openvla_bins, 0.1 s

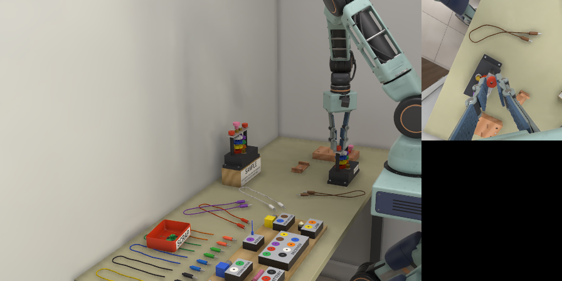R 434 11 1693, 4 95 32, -97 12 -21, 20. Base. Camera 1358, -5 -95 -31

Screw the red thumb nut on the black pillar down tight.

128 128 128 129 140 131 56 128 128 128
